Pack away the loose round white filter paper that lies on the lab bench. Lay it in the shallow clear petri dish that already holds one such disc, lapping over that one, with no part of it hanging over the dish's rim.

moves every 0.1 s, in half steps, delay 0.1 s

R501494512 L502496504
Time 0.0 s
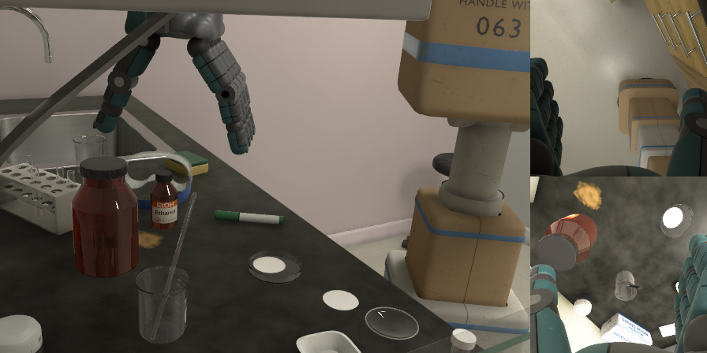C521 R473546425500600500600500492156t500404681i543593684m514593684r486593684l457593684e466466508 L660568339500600501400500508156t500597680i543407683m514407683r486407683l457407683e678527416

R501488510 L502492502
R501474510e496508500 L502478502e494472494
R501458510e496488502 L504460502e494456496
R501446512e498474502 L504448502e494448494
R501450512e496480502 L504454504e494450494
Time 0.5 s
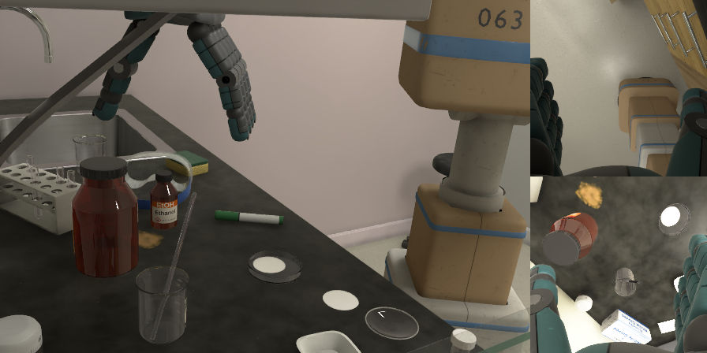C521 R473538425500600500600500492156t500404681i543593684m514593684r486593684l457593684e467458507 L660561339500600501400500508156t500597680i543407683m514407683r486407683l457407683e678521415

R501458512e494494502 L502460504e494454496
R501464512e492506502 L502468502e492456498
R501476510e490522501 L500480502e492462498
Re492532504 L502492504
hold
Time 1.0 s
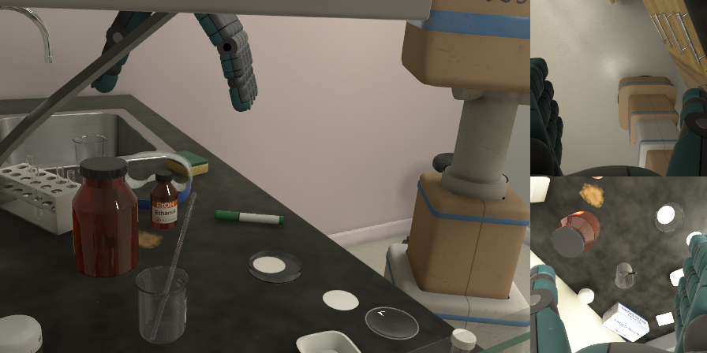C521 R473532425500600500600500492156t500404681i543593684m514593684r486593684l457593684e466454508 L660554339500600501400500508156t500597680i543407683m514407683r486407683l457407683e677513416

R501494510
hold
hold
R502498508t500506500i500494500m500494500r500494500l500494500
R506506502498500500500t500511500i500489500m500489500r500489500l500489500
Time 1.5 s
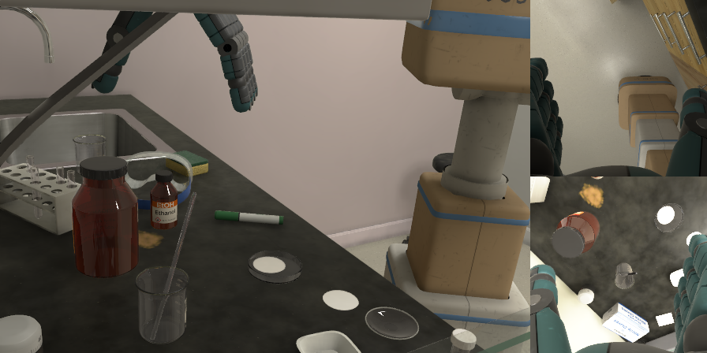C521 R473532425500600500600500492156t500405681i543592684m514592684r486592684l457592684e466456508 L660554339500600501400500508156t500597680i543407683m514407683r486407683l457407683e678513416

R512514499496502500500t500511500i500489500m500489500r500489500l500489500
R520520499496502498500t500510499i500489500m500489500r500489500l500489500 L502496502
R528526502498504496500t500509499i500489500m500489500r500489500l500489500
R534534500498504496500t500510499i500489499m500489499r500489499l500489499
R538538498496504498500t500510499i500490499m500490499r500490499l500490499
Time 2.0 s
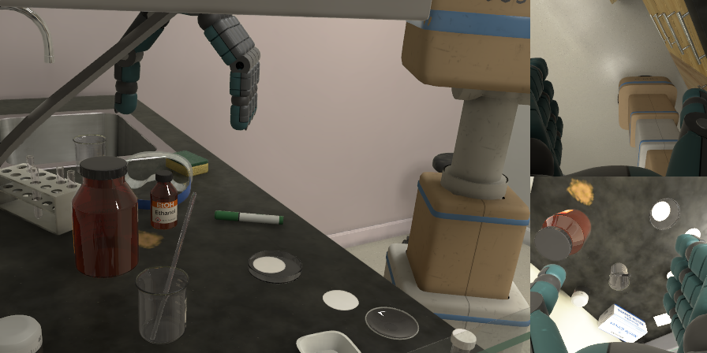C521 R479540422503600498599497489127t500420681i543573684m514573684r486573684l457573684e465472507 L660554339500600501400500508156t500597680i543407683m514407683r486407683l457407683e678513416

R540538496496504498500t500510500i500489500m500489500r500489500l500489500
R540538494498504496500t500511500i500488500m500488500r500488500l500488500
R540538494498504496500t500511500i500488500m500488500r500488500l500488500
R540538492t500511500i500488500m500488500r500488500l500488500
R540536492498504498500t500511500i500488500m500488500r500488500l500488500
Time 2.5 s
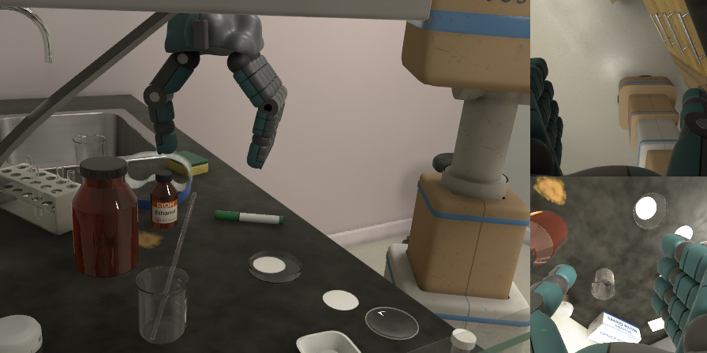C521 R489552420505600496599494486096t500434681i543556684m514556684r486556684l457556684e469496504 L660554339500600501400500508156t500597680i543407683m514407683r486407683l457407683e678513416

R542536492498504498500t500511500i500488500m500488500r500488500l500488500
R544536492498504500500t500511500i500488500m500488500r500488500l500488500
R544536492496504500500t500511500i500488500m500488500r500488500l500488500
R544534492496506498500t500511500i500488500m500488500r500488500l500488500
R544534492498506498500t500512500i500488500m500488500r500488500l500488500
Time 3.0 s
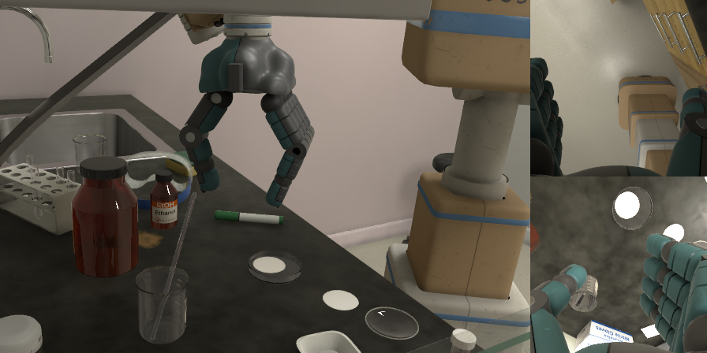C521 R501563417506600493598492481065t500448681i543539684m514539684r486539684l457539684e478517500 L660554339500600501400500508156t500597680i543407683m514407683r486407683l457407683e678513416

R544532492498506498500t500512500i500488500m500488500r500488500l500488500
R544532492498506498500t500512500i500488500m500488500r500488500l500488500
R546532493500506498500t500512500i500488500m500488500r500488500l500488500
R546532493500506500500t500513500i500488500m500488500r500488500l500488500
R546530493498506500500t500513500i500494500m500494500r500494500l500494500
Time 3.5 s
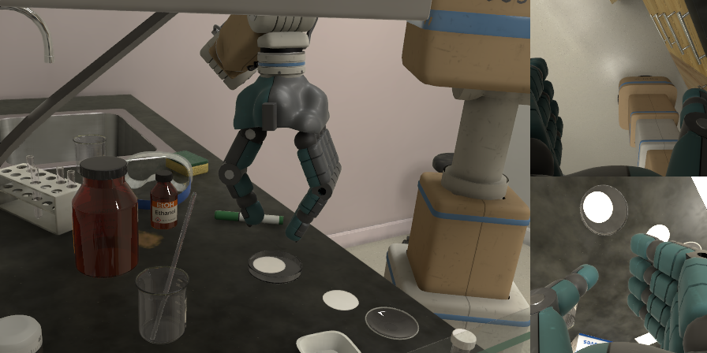C521 R513573414508599492597491476032t500463681i543521684m514521684r486521684l457521684e494535497 L660554339500600501400500508156t500597680i543407683m514407683r486407683l457407683e677513416

R548530495498508498500t500513500i500495500m500495500r500495500l500495500
R548530495500508498500t500513500i500498500m500498500r500498500l500498500
R548530495500506500500t500504498i500497499m500497499r500497499l500497499
R548528493498506500500t500510496i500495498m500495498r500495498l500495498
R544526494500506498500t500505500i500499500m500499500r500499500l500499500
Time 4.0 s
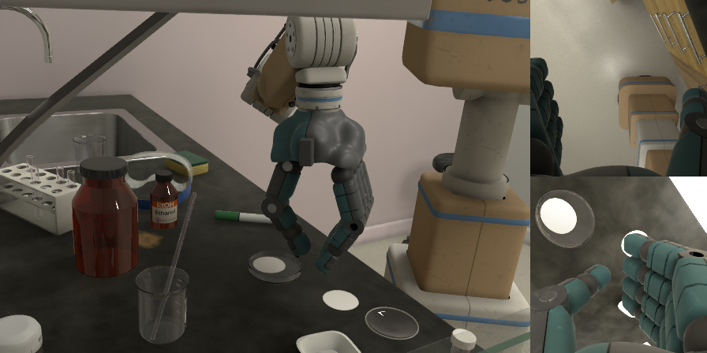C521 R526582411508599491595489469013t500477680i543515683m514515683r486515683l457515683e513548495 L660554339500600501400500508156t500597680i543407683m514407683r486407683l457407683e677513416

R536520496500506500500t500507498i500498499m500498499r500498499l500498499
R528514498t500512496i500496499m500496499r500496499l500496499
R518508499500502500500t500498501i500502501m500502501r500502501l500502501
R510502501t500502500i500500501m500500501r500500501l500500501
Rt500496503i500504501m500504501r500504501l500504501
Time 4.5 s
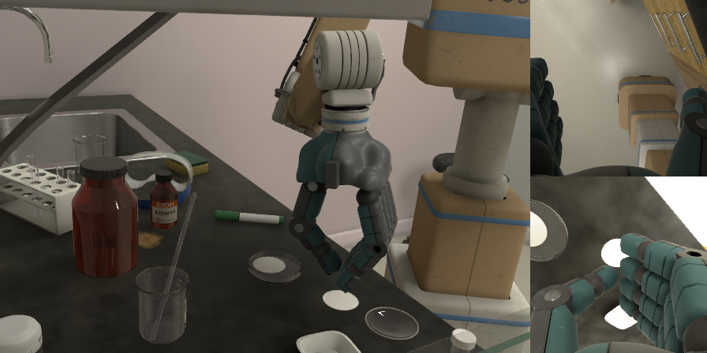C521 R533587410508599492594489466005t500483678i543514683m514514683r486514683l457514683e523552494 L660554339500600501400500508156t500597680i543407683m514407683r486407683l457407683e677513416

hold
hold
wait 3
R502494504
hold
hold
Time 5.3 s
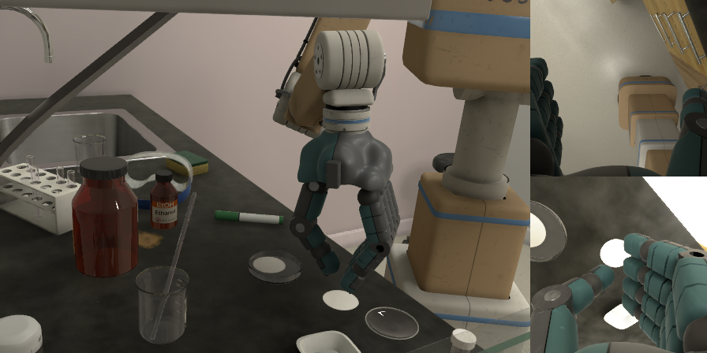C521 R533586411508599491594489466010t500481681i543516683m514516683r486516683l457516683e523552494 L660554339500600501400500508156t500597680i543407683m514407683r486407683l457407683e677513416

hold
R502502500
R504512500502500502500
R504526500506500504500
R502536500508500506500
R502534500508500504500
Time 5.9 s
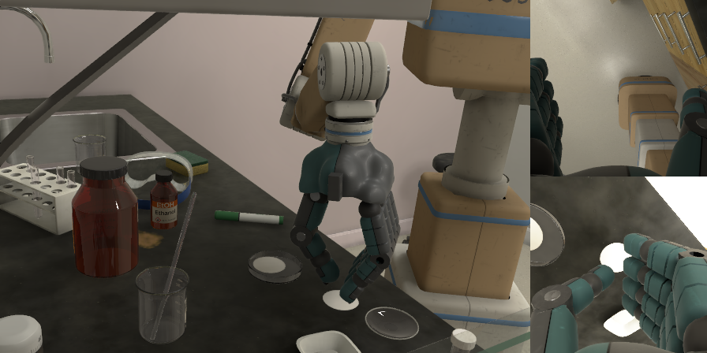C521 R533592410506600495594493466010t500481681i543516683m514516683r486516683l457516683e528554493 L660554339500600501400500508156t500597680i543407683m514407683r486407683l457407683e677513416

R502526502506500504500
R500516504
R502510504
R502506504t500499500
hold
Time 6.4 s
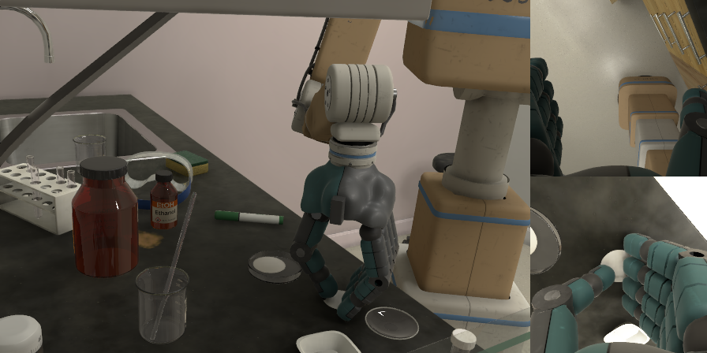C521 R533596410503600498594496466009t500482680i543516683m514516683r486516683l457516683e531554492 L660554339500600501400500508156t500597680i543407683m514407683r486407683l457407683e677513416

hold
R502502502
Rt500498501
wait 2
R500504504
R492504508500500500500
R481504511502500502500
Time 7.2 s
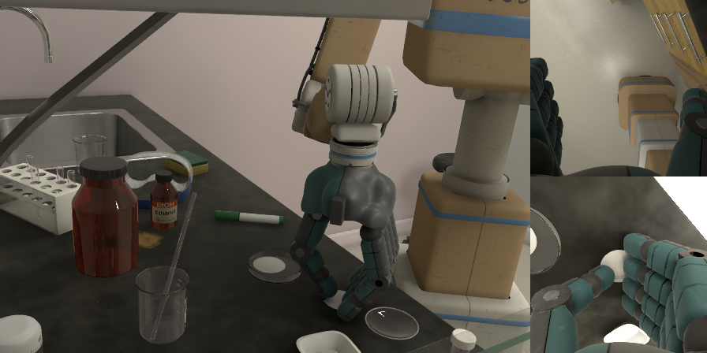C521 R533596410503600498594496466009t500481680i543516683m514516683r486516683l457516683e531555492 L660554339500600501400500508156t500597680i543407683m514407683r486407683l457407683e677513416

R471502514504500504500t500497502
R465502518504500506500t500496502
R469502516502500506500t500495502
R477502513t500495502
R485502509t500495502
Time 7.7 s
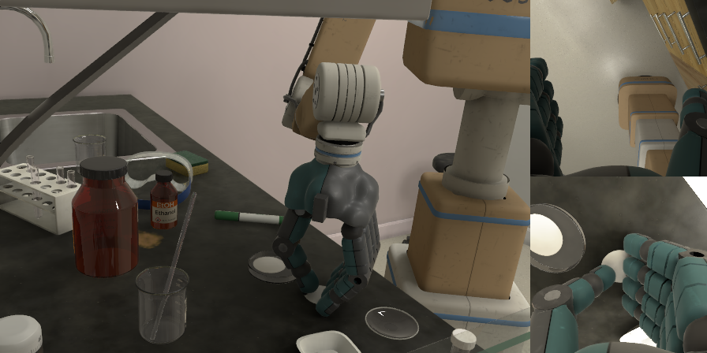C521 R526597413499600500594501466008t500482680i543516683m514516683r486516683l457516683e526553494 L660554339500600501400500508156t500597680i543407683m514407683r486407683l457407683e677513416

R494502506
Rt500494502
hold
hold
R500502504502500502500t500494502
R500504504502500504500t500493502
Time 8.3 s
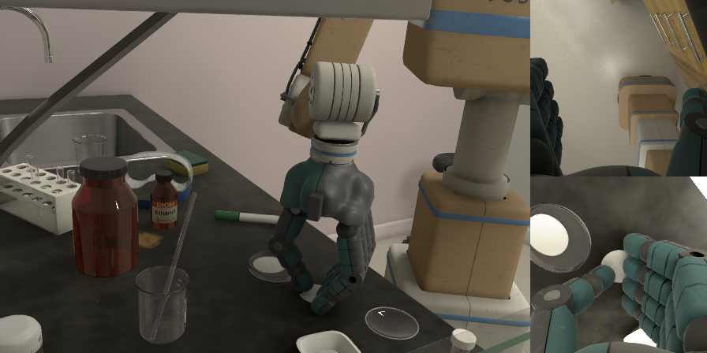C521 R525597413498600500594502466009t500482680i543516683m514516683r486516683l457516683e526553494 L660554339500600501400500508156t500597680i543407683m514407683r486407683l457407683e677513416

hold
Rt500494502m500501501
hold
Rr500501501
Rt500501501i500498501m500498501r500498501l500498501
R498502504t500504500i500496500m500496500r500496500l500496500
Rt500505500i500496500m500496500r500496500l500496500
Rt500506500i500495500m500499500r500495500l500495500
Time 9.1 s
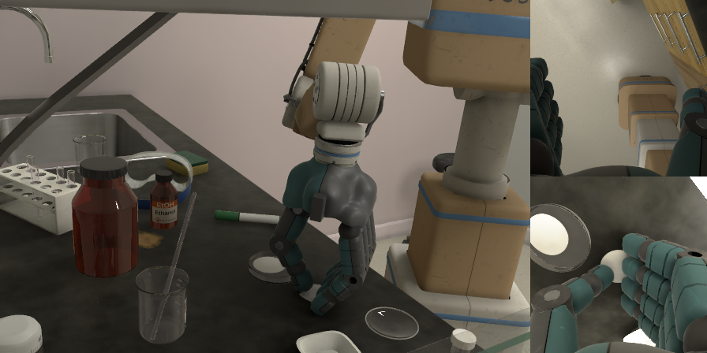C521 R525596413497600501594503466007t500481681i543514683m514514683r486514683l457514683e527553493 L660554339500600501400500508156t500597680i543407683m514407683r486407683l457407683e677513416

Rt500506499i500495500m500501500r500495500l500495500
Rt500506499i500495500m500502500r500495500l500495500
Rt500506500i500495500r500495500l500495500
Rt500501500i500495500r500495500l500495500
Ri500495500r500495500l500495500
Ri500494500r500494500l500494500
Rt500502499i500497499m500501499r500497499l500497499
R500502504t500507498m500498499
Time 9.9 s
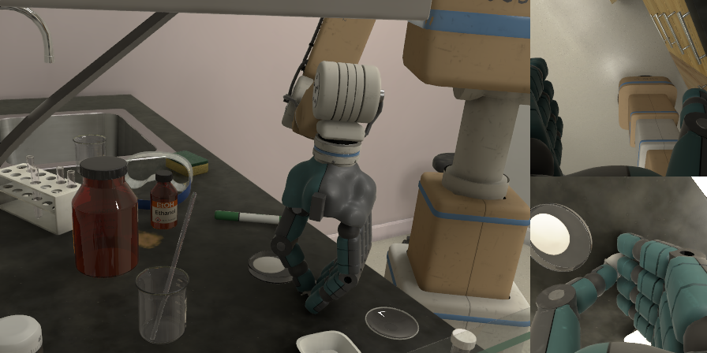C521 R525596413497600501594503466000t500485681i543508684m514508684r486508684l457508684e527553493 L660554339500600501400500508156t500597680i543407683m514407683r486407683l457407683e677513416

Rt500511496i500496498m500496498r500496498l500496498
Rt500513495i500495498m500495498r500495498l500495498
hold
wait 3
R500488504498500500500
R498474508
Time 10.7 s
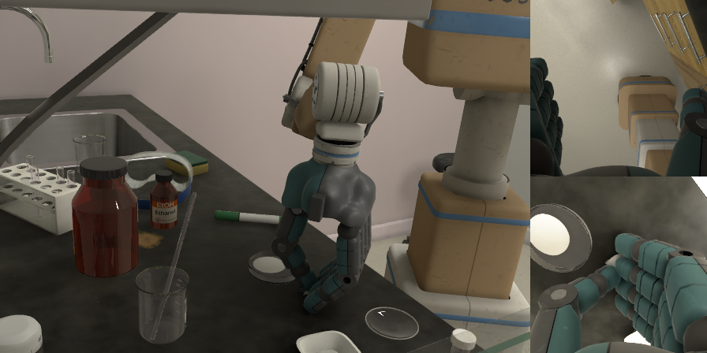C521 R525596413497600500594503466000t500489680i543506683m514506683r486506683l457506683e526553494 L660554339500600501400500508156t500597680i543407683m514407683r486407683l457407683e677513416

R493466510496500498500
R491468512494500496500
R493480510
R500492506
R502496502
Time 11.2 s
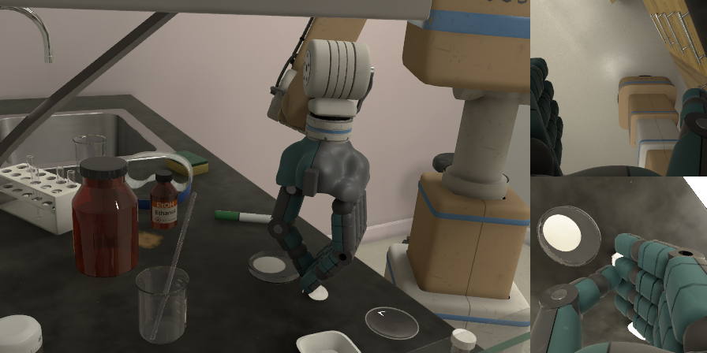C521 R523590415499600497594500466000t500490679i543506683m514506683r486506683l457506683e520552496 L660554339500600501400500508156t500597680i543407683m514407683r486407683l457407683e677513416

hold
R500496502
R493490512t500504499i500499500m500499500r500499500l500499500
R485482521t500501500i500500501m500500501r500500501l500500501
R470480538500500498500i500499500m500499500r500499500l500499500
